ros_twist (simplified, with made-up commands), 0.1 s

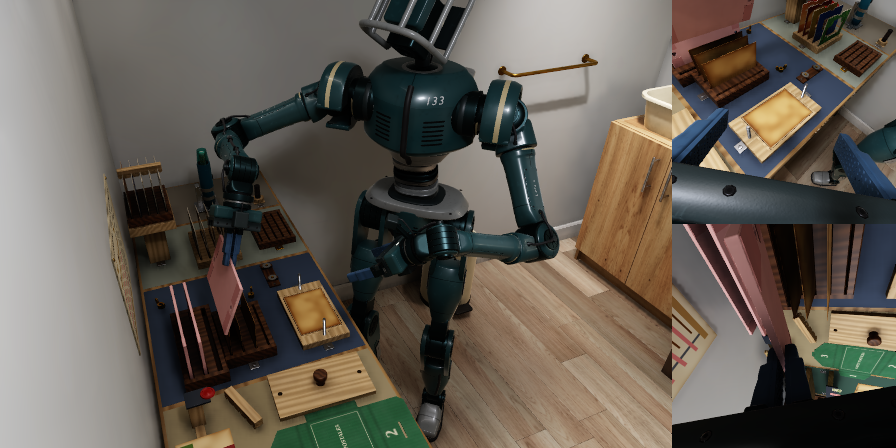R 553 -282 241, 56 8 -82, -64 67 -38, 5. L 427 2 223, -8 -82 -57, -99 14 -6, 110. Base. Camera 1362 322 980, -77 -32 -55, -38 92 -1

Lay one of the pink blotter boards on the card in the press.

right_twist: {linear: {x: -0.157, y: 0.149, z: -0.040}, angular: {x: -0.46, y: -0.42, z: 0.07}}
right_gripper: {position: 0.000}
left_twist: {linear: {x: 0.000, y: 0.000, z: 0.000}, angular: {x: 0.00, y: 0.00, z: 0.00}}
left_gripper: {position: 0.110}
cmd_vel: {linear: {x: 0.000, y: 0.000}, angular: {z: 0.00}}
